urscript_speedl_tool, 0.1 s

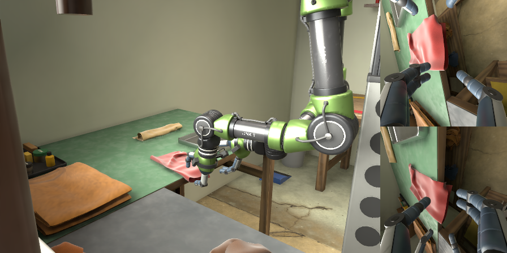R 101 500 1137, -60 70 38, 60 71 -37, 50, tips 0 -34 145, 12 33 146, -12 33 147. L 9 497 1041, -29 70 65, 29 71 -64, 50, tips 0 34 145, 12 -33 147, -12 -33 147. Base. Camera 534, 0 30 95, 100 1 0

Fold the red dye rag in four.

speedl(in_tool([-0.007, -0.002, 0.022, 0.00, 0.00, 0.00]), a=5) # right
rq_move(144) # right
set_thumb([0.000, -0.039, -0.003]) # right
set_index([0.000, 0.034, -0.001]) # right
set_middle([0.000, 0.037, 0.000]) # right
speedl(in_tool([0.007, -0.007, 0.015, 0.00, 0.00, 0.00]), a=5) # left
rq_move(144) # left
set_thumb([0.000, 0.039, 0.000]) # left
set_index([0.000, -0.040, 0.001]) # left
set_middle([0.000, -0.039, 0.001]) # left
set_base([0.000, 0.000, 0.00])
